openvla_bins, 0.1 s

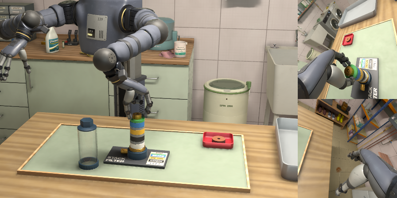R -510 -96 1663, 0 95 33, -58 26 -77, 96, tips 15 -12 123, 21 106 124, 4 106 125, -13 107 122, -28 104 102. L -39 51 1444, 0 95 33, -90 14 -42, 39, tips 15 -20 124, 24 -74 125, 6 -74 125, -10 -40 66, -21 -39 60. Base. Camera 693, 0 -95 -33

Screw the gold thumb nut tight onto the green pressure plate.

128 128 128 128 128 128 255 128 128 128 128 128 128 128 128 128 128 128 128 128 128 128 128 128 128 128 123 126 80 128 126 128 128 130 128 128 130 128 128 128 128 128 128 128 128 128 128
